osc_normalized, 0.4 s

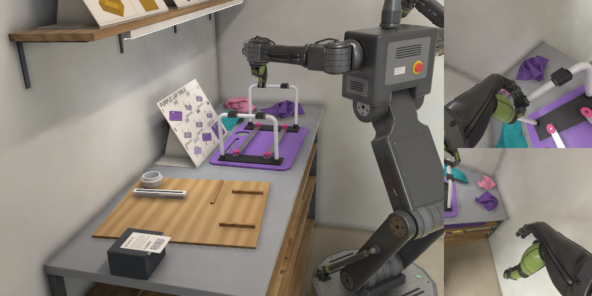R 353 -345 410, -1 0 -100, 100 -1 -1, 84, tips 15 -4 124, 24 93 126, 6 98 125, -10 40 66, -21 39 60. L 666 129 221, 2 -1 -100, -70 71 -2, 21, tips 15 -29 124, 24 -65 125, 7 -65 125, -10 -43 56, -22 -42 51. Base. Camera -1170 1258 742, 84 -41 -36, -46 -89 -5

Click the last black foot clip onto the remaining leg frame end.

[0.000, 0.002, 0.001, 0.000, 0.000, 0.000, 0.00, 0.000, 0.099, 0.001, 0.000, -0.094, 0.001, 0.000, -0.093, 0.000, 0.000, 0.000, 0.000, 0.000, 0.000, 0.000, -0.021, 0.012, 0.049, 0.006, 0.016, -0.005, 0.14, -0.004, 0.091, 0.010, 0.001, -0.085, 0.006, 0.000, -0.084, 0.007, 0.001, 0.011, 0.026, -0.001, 0.004, 0.016, 0.000, 0.000, 0.000]
